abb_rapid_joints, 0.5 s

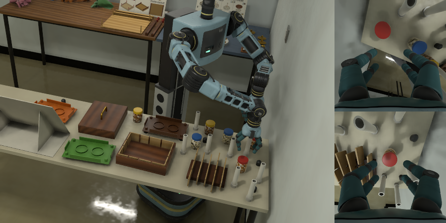R joints 84 38 -105 79 88 -70 9, 534 -215 147, 0 0 -100, 84 54 -1, 53, tips 19 -35 131, 19 35 131, -19 35 131, -19 -35 131. L joints 51 13 -68 93 -129 101 -58, 424 0 162, 1 0 -100, -60 -80 0, 54, tips 19 35 131, 19 -35 131, -19 -35 131, -19 35 131. Torso joints 799. Base. Camera 1088 -1544 1247, -51 65 -56, 74 66 9
T_ROB_R: MoveAbsJ [83.6,38.0,-105.4,79.0,88.4,-70.2,8.9], vmax, fine, tool0;
T_ROB_R: g_MoveTo 53.1;
T_ROB_R: Set_thumb [18.6,-34.5,130.8];
T_ROB_R: Set_index [18.6,34.8,130.9];
T_ROB_R: Set_middle [-18.6,34.8,130.9];
T_ROB_R: Set_ring [-18.6,-34.7,130.9];
T_ROB_L: MoveAbsJ [50.9,13.2,-68.1,93.0,-128.5,100.7,-58.4], vmax, fine, tool0;
T_ROB_L: g_MoveTo 53.7;
T_ROB_L: Set_thumb [18.6,35.1,130.8];
T_ROB_L: Set_index [18.6,-34.8,130.8];
T_ROB_L: Set_middle [-18.6,-34.8,130.8];
T_ROB_L: Set_ring [-18.6,34.8,130.8];
Set_torso [799.3];
Set_base [0.0,0.0,0.0];

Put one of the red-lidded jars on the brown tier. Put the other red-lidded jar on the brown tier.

T_ROB_R: MoveAbsJ [80.6,37.0,-105.1,76.9,86.8,-68.3,30.4], vmax, fine, tool0;
T_ROB_R: g_MoveTo 53.5;
T_ROB_R: Set_thumb [18.6,-34.7,130.8];
T_ROB_R: Set_index [18.6,34.8,130.8];
T_ROB_R: Set_middle [-18.6,34.8,130.8];
T_ROB_R: Set_ring [-18.6,-34.7,130.8];
T_ROB_L: MoveAbsJ [55.3,10.1,-71.7,81.5,-126.0,94.4,-81.7], vmax, fine, tool0;
T_ROB_L: g_MoveTo 54.2;
T_ROB_L: Set_thumb [18.6,35.3,130.8];
T_ROB_L: Set_index [18.6,-35.2,130.8];
T_ROB_L: Set_middle [-18.6,-35.2,130.8];
T_ROB_L: Set_ring [-18.6,35.2,130.8];
